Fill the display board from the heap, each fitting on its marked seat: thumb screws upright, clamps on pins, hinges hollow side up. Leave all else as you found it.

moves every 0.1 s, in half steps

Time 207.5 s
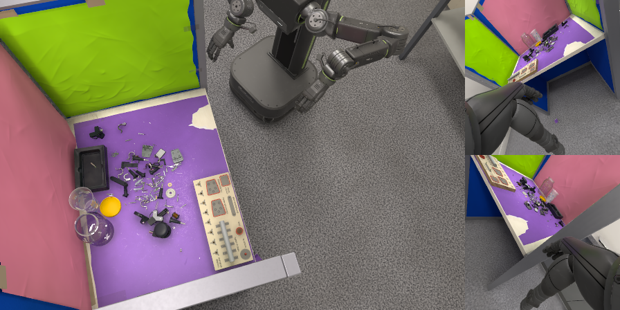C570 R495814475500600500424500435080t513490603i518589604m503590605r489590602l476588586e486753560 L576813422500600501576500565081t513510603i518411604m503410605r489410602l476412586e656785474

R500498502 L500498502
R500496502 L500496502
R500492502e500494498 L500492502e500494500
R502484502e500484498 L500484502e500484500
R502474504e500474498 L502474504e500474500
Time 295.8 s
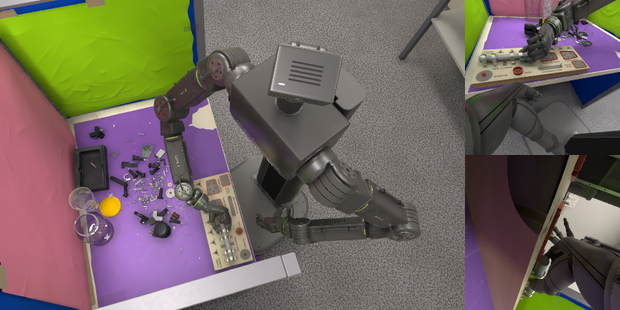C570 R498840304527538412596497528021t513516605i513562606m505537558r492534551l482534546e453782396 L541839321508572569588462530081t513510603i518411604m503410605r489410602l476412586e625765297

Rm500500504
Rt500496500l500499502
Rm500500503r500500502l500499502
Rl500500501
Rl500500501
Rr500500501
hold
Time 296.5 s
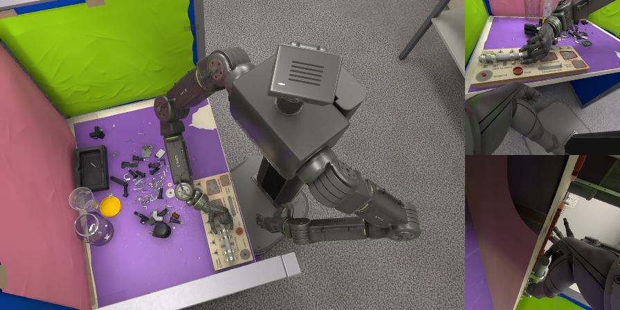C570 R498840304527538412596497528030t513510605i513569606m505536562r492534555l482533550e453782396 L541839321508572569588462530081t513510603i518411604m503410605r489410602l476412586e625765297

hold
R500488504
R499470512
R494452517500508496500
R491440521501522488500
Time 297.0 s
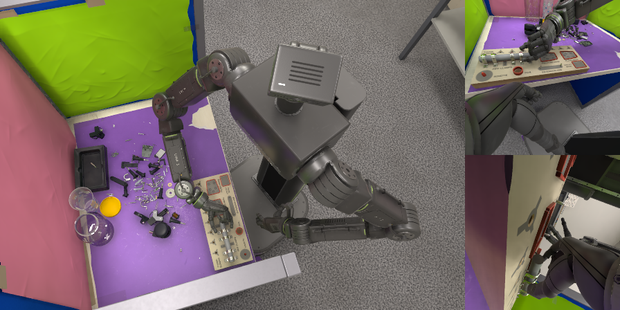C570 R498837305526538412596497527030t513510605i513569606m505537562r492534555l482533550e451780398 L541839321508572569588462530081t513510603i518411604m503410605r489410602l476412586e625765297

R487444523505540476500
R485456524506560464500
R483468526507572457500
R480476530510580451500
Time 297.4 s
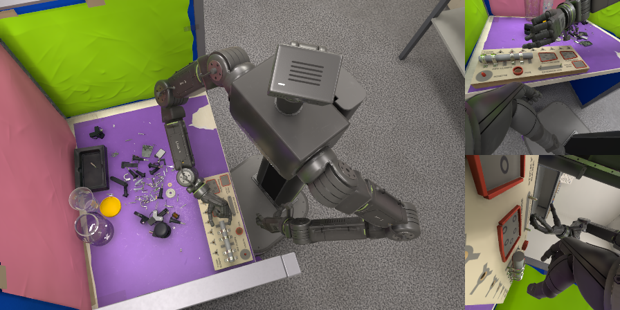C570 R495829308509538408598482502030t513510605i513569606m505537562r492534555l482533550e454780410 L541839321508572569588462530081t513510603i518411604m503410605r489410602l476412586e625765297

R476482533510582449500
R473486539512584447500
R469488543513584445500
R466490548513584443500
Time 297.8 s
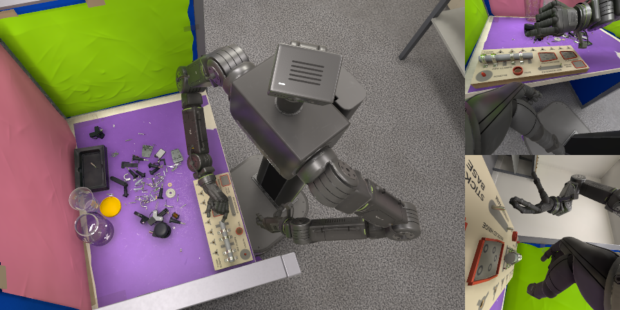C570 R491826313481546413581457460030t513510605i513569606m505537562r492534555l482533550e470784426 L541839321508572569588462530081t513510603i518411604m503410605r489410602l476412586e625765297

R464490552513582441500
R461492558513580441500
R458494564513580439500
R456496569511580437500
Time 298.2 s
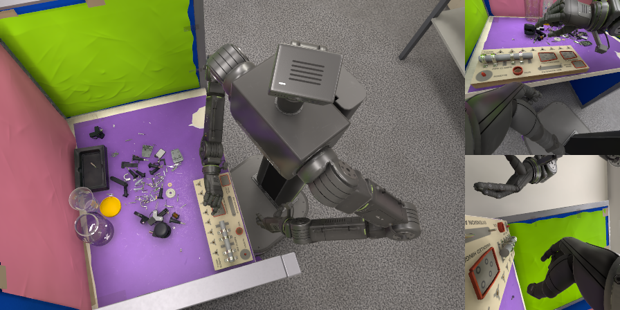C570 R484825321465560428542441431030t513510605i513569606m505537562r492534555l482533550e494784437 L541839321508572569588462530081t513510603i518411604m503410605r489410602l476412586e625765297

R453500575511580437500
R450502583512578435500
R445506588512576435500
R442508596510574433500
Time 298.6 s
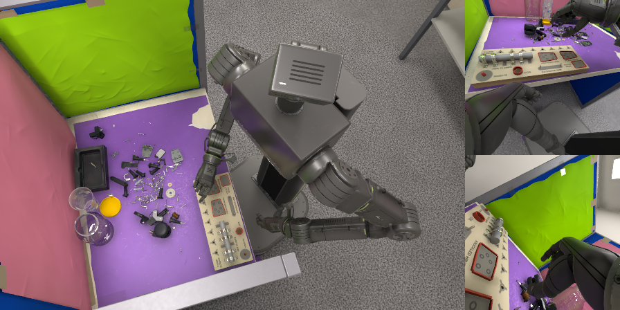C570 R477825333463577447490440420030t513510605i513569606m505537562r492534555l482533550e517779440 L541839321508572569588462530081t513510603i518411604m503410605r489410602l476412586e625765297

R437514603508572430500
R434518613508572428500
R429524621506568428500
R426528628504566430500
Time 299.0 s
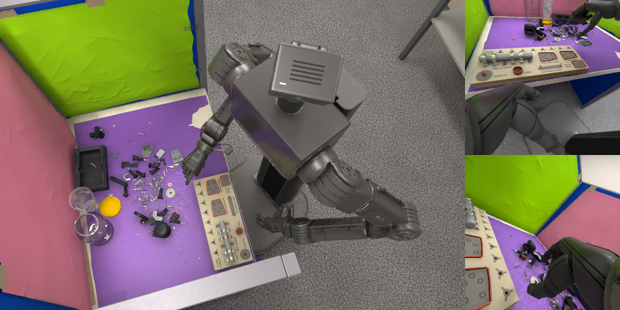C570 R468828350478590462442457431030t513510605i513569606m505537562r492534555l482533550e529774440 L541839321508572569588462530081t513510603i518411604m503410605r489410602l476412586e625765297

R426534632502560434500
R426538632501552438500
R431540627500544446500
R436538615499536454500
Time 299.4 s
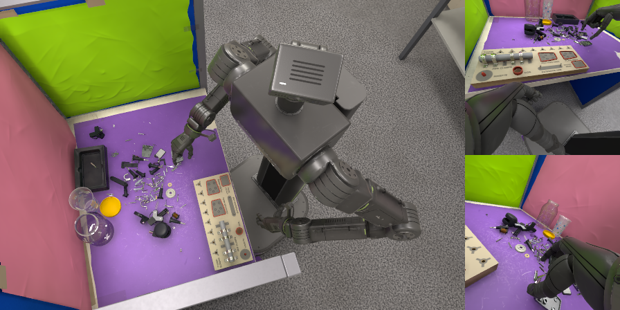C570 R457833369500594466415482451030t513510605i513569606m505537562r492534555l482533550e526771446 L541839321508572569588462530081t513510603i518411604m503410605r489410602l476412586e625765297

R444536600498530462500
R454530581498524470500
R467522559498516480500
R480512536
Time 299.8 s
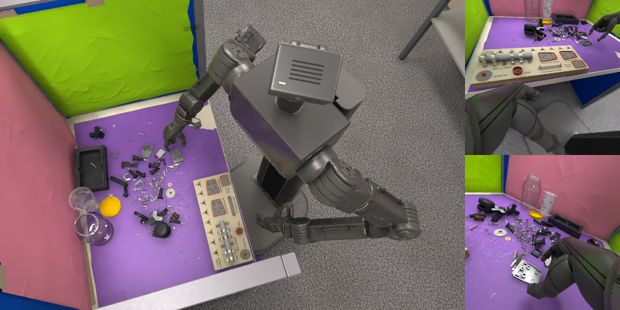C570 R450838383512592463407498464030t513510605i513569606m505537562r492534555l482533550e517767453 L541839321508572568588462530081t513510603i518411604m503410605r489410602l476412586e625765297

hold
R495502505500502498500
hold
hold
hold
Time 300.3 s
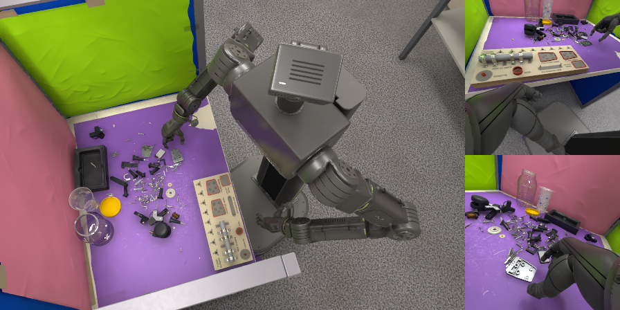C570 R449839385513592463406500466030t513510605i513569606m505537562r492534555l482533550e515766454 L541839321508572568588462530081t513510603i518411604m503410605r489410602l476412586e625765297

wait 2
Rt500498500i500503500
Rt500492500i500510500
Rt500485500i500516499
Rt500482499i500517498
hold
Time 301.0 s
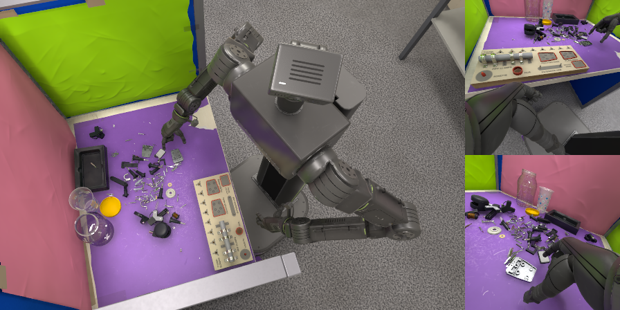C570 R449839385513592463406500466051t512496605i513584605m505537562r492534555l482533550e515766454 L541839321508572568588462530081t513510603i518411604m503410605r489410602l476412586e625765297

hold
hold
hold
Rt500506501i500497501
Rt500510498i500492501
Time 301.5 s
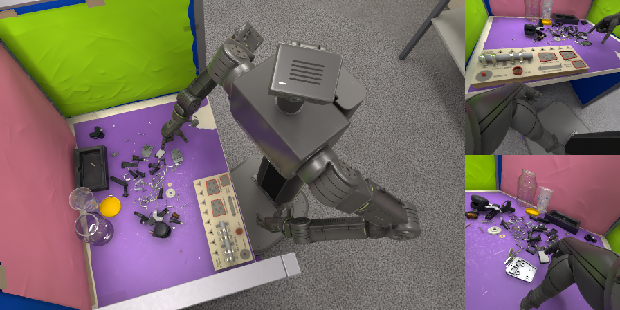C570 R449839385513592463406500466056t513493604i513588604m505537562r492534555l482533550e515766454 L541839321508572568588462530081t513510603i518411604m503410605r489410602l476412586e625765297

Rt500513494i500489497
Rt500513488i500488492
Rt500509488i500488486
Rt500503500i500496499m500500499
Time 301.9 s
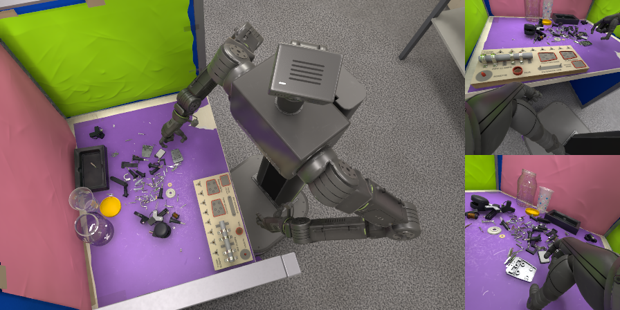C570 R449839385513592463406500466033t513508593i513571595m505537562r492534555l482533550e515766454 L541839321508572568588462530081t513510603i518411604m503410605r489410602l476412586e625765297

Rt500500499i500501499m500500501
Rt500501498i500500498
Rt500503497i501496497m500500499
Rm500500497r500500498l501501498
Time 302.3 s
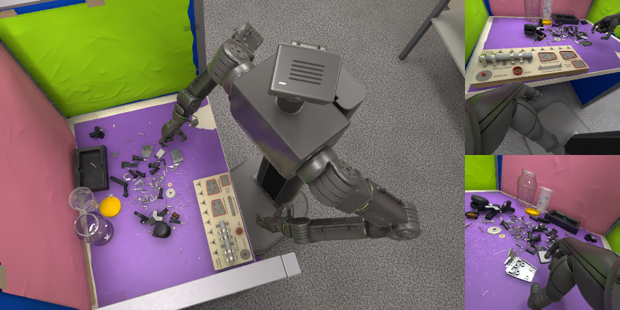C570 R449839385513592463406500466031t513510593i513570595m505537562r492534555l482533550e515766454 L541839321508572568588462530081t513510603i518411604m503410605r489410602l476412586e625765297

Rt500500498i500499497m500500499r500500501l501500500
Rt500500499i500500499r499500500
Rt500502499i500499499m500500499r499500499l500500499
Rt499500500i500501500m500500501r500500501l500500501
Rt500502500i500498499m500500499r500500499l500500499
Rm500500499r500500498l500500499
Rm500500497l500500498
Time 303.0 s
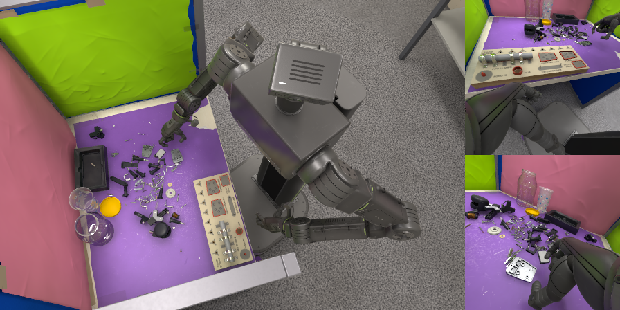C570 R449839385513592463406500466028t513512591i513567592m505537560r492534553l482533548e515766454 L541839321508572568588462530081t513510603i518411604m503410605r489410602l476412586e625765297

Rt500498499i500502499m500500502r500500501l500500501
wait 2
Rt500499500r500500501l500500501
hold
R500502498
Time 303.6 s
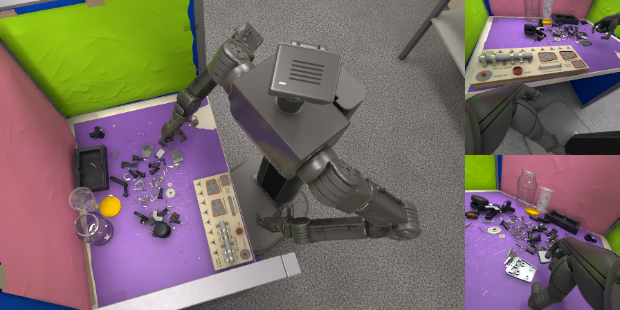C570 R449839385513592463406500466031t513509591i513570592m505536562r492534555l482533550e515766454 L541839321508572568588462530081t513510603i518411604m503410605r489410602l476412586e625765297

R504512482
R508522465502498500500
R512536453
R512544449
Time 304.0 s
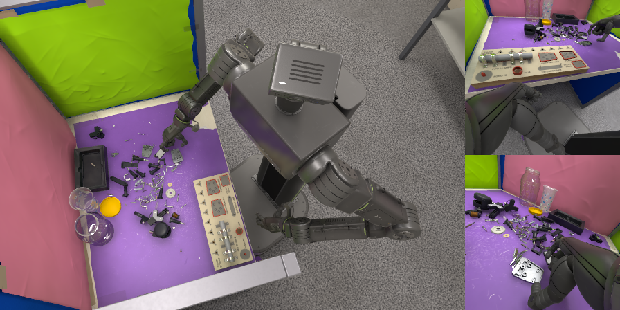C570 R450842381514592464406500465031t513509591i513570592m505536562r492534555l482533550e516770451 L541839321508572568588462530081t513510603i518411604m503410605r489410602l476412586e625765297

R511548461
R505544476
R503532488
R500518496
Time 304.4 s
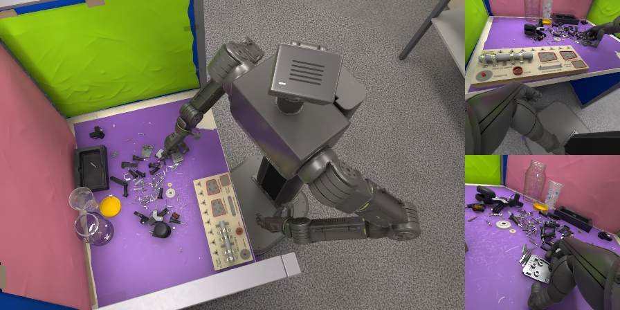C570 R451849377514592464406500465031t513509591i513570592m505536562r492534555l482533550e517775445 L541839321508572568588462530081t513510603i518411604m503410605r489410602l476412586e625765297

hold
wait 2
Rt500502500i500497500
Rt500505500i500492500
Ri501490500
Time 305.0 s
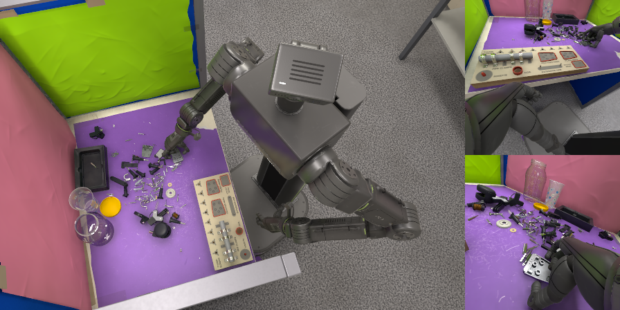C570 R452849376514592464406500465028t513511591i513567592m505536562r492534555l482533550e516775445 L541839321508572568588462530081t513510603i518411604m503410605r489410602l476412586e625765297

Rt500506500i500495500
Ri500496500
Rt499501499i500498499
Rt500503499i501495498m500500498r500500498l501500498
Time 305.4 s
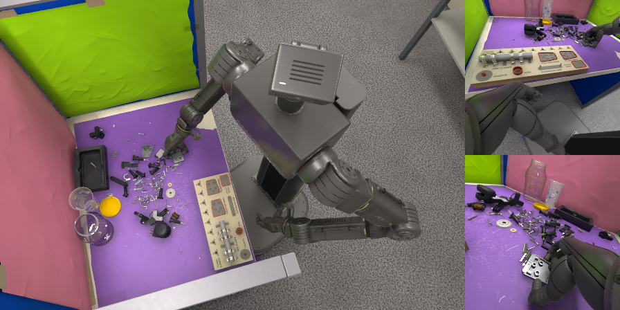C570 R452849376514592464406500465023t514514591i514562592m505536562r492534555l482533550e517776445 L541839321508572568588462530081t513510603i518411604m503410605r489410602l476412586e625765297

Rm500500497
Rt500503500i500497499r500500497
Rt499501500m500500497l500500498
Rr500500498
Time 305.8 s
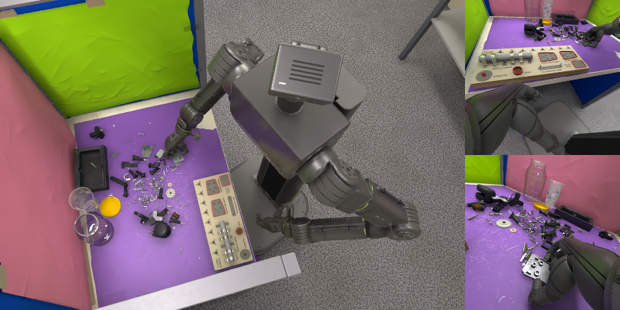C570 R451849376514592464406500465022t514514591i514562591m505537559r492534553l482533548e517776445 L541839321508572568588462530081t513510603i518411604m503410605r489410602l476412586e625765297

Rm500500498r500501498l500501499
Rl500501499
hold
hold
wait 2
